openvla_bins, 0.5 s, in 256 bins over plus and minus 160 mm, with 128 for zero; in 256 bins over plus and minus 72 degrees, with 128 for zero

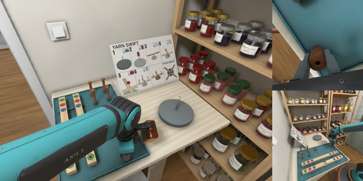R -39 241 589, -1 78 63, -17 -62 77, 33. Base. Camera 596, 1 -78 -63

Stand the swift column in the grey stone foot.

153 90 128 128 123 124 1 128 128 128
